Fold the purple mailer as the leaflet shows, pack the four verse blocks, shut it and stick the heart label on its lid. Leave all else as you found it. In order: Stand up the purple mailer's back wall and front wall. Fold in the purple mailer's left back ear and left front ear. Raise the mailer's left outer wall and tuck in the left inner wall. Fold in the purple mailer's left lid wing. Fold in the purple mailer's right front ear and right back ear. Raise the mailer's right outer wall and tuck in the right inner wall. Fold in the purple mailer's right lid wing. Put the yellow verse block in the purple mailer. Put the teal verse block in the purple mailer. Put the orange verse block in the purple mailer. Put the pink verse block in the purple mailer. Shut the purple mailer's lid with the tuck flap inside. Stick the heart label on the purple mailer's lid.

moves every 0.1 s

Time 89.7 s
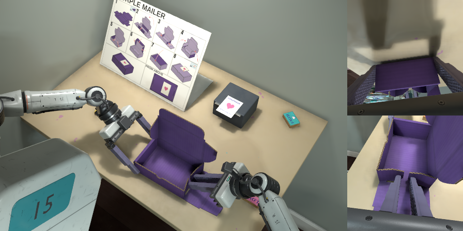C552 R511762392437565543555499583019e561702290 L474765417559571460556500583120e367698415

R534493477505492494500
R528491482509486489496
R520489487513480484500
R515487490515477481493
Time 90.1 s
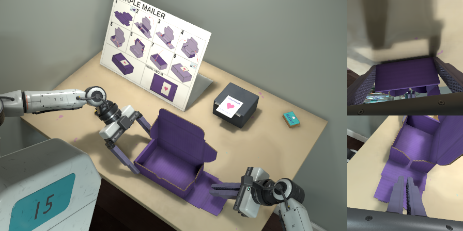C552 R524758383439569539536480591007e562702283 L474765417559571461556500583120e367698415

R513487491516475480500
R513489491517475481500
R514493491518475482500
R514497491519474483500e501501490
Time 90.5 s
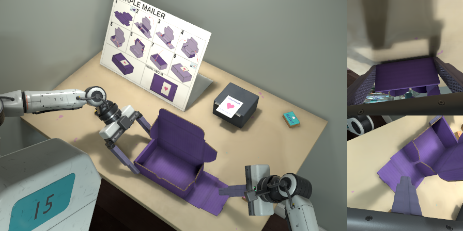C552 R530753379446576537491452587000e562701280 L474765417559571461556500583120e367698415

R514501491520474484500e501502487
R514502491520475484500
R513503491520476485500
R512503492518477487500 L500499500500500499500
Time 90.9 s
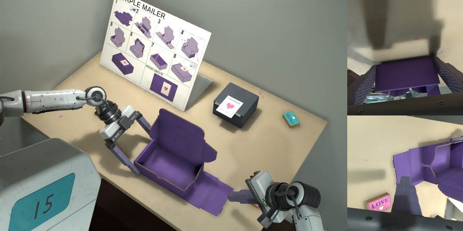C552 R536754375450577540449436558000e562703273 L474765417559571461556500583120e367698415

R509503494514483490500 L500498501498500496500
R505503497509489494500 L499497501495500492500
R501511499506494499500 L498497501493500490500
R497520502505498505500 L499497501493500490500
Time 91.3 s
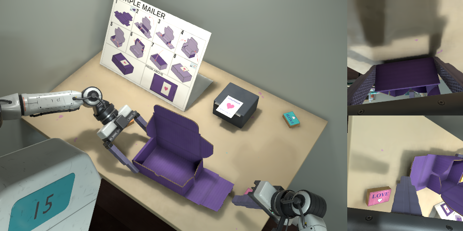C552 R539757374450575543434435536000e562706270 L474764417565562456556500583120e364703415

R492521506504499506500 L500498500495500492500
R490518507503500504500 L499499501497500495500
R492510505
R497503501500500501500
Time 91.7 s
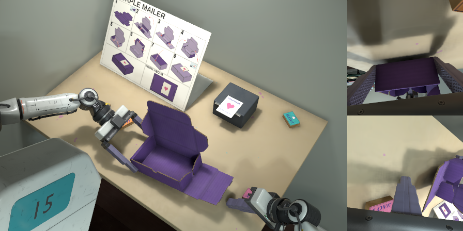C552 R535764376445569546438429532000e563711271 L473763418570554453556500583120e362708415

hold
R500500500
R498500502
R490501507
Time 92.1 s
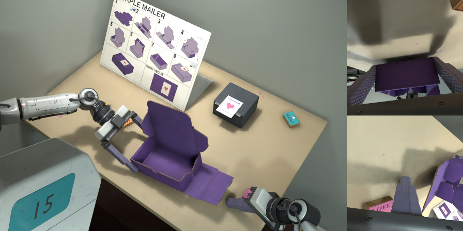C552 R535764376444569546438429532000e563711271 L473763417570554453556500583120e362708415

R482501512e500497511
R478500514e500496514
R478499515e500497513
R479500514e499496514
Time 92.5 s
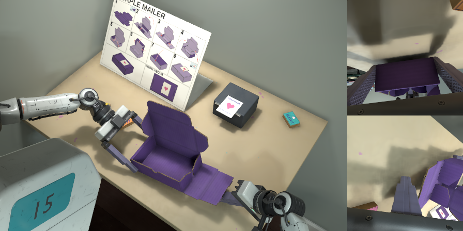C552 R526764382444569546438429532000e563710277 L473763417570554453556500583120e362707415

R481498512e499497512 Le500500500
R485493510500500499500e499496510 L501500499501500502500
R489488507500500498500 L501500499503500505500
R491489505498500497500 L501503499505500507500
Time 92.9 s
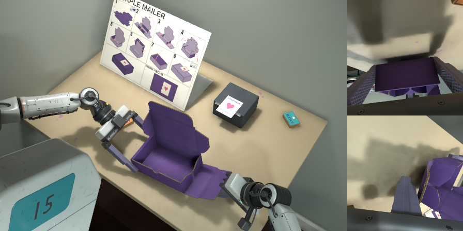C552 R519762387445570546437430533000e562707281 L474763417568557454556500583120e363706415

R491489506498501497500 L501503500506500508500
R489490507498501497500 L501504500506500510500
R487489508 L501504499506500510500
R489488508499500499500
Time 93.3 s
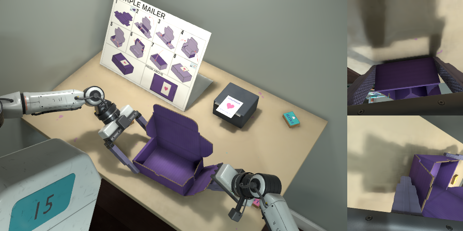C552 R515757390449574544435433536000e561703286 L474764417560569459556500583121e367700415

R491487506500500500516 L500501500502500503500
R494490504500500499500 L500501500
R496493503500500499529
R495496503499500498500
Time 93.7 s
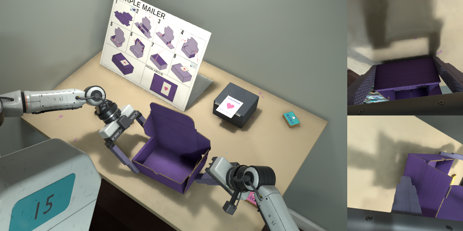C552 R512753391450575543433435536000e561700289 L474764417559570460556500583120e367699415

R494497504498500497533
R491499506497500496500
R489502507496500495505
R487504507496500493500
